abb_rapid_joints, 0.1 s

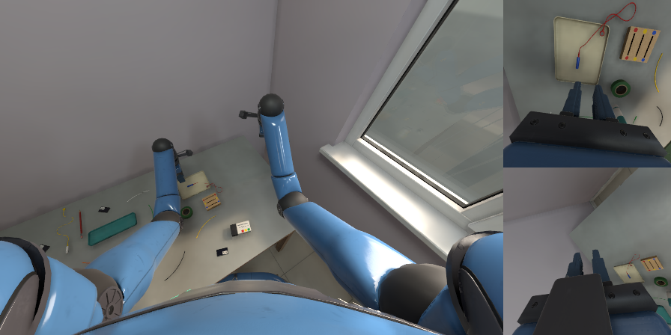R joints -17 41 97 -7 -109 103, 675 -58 1173, 50 3 -87, -87 1 -50, 22. L joints 15 31 76 0 -107 101, 594 355 942, 0 0 -100, -89 -45 0, 24. Torso joints 739. Base. Camera 105 -1 1658, 61 -1 -79, -1 -100 0
T_ROB_R: MoveAbsJ [-17.3,41.3,96.8,-7.2,-108.7,103.5], vmax, fine, tool0;
T_ROB_R: g_MoveTo 21.6;
T_ROB_L: MoveAbsJ [15.2,30.7,75.9,0.0,-106.6,101.5], vmax, fine, tool0;
T_ROB_L: g_MoveTo 24.4;
Set_torso [739.0];
Set_base [0.0,0.0,0.0];

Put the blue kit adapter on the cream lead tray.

Stop;
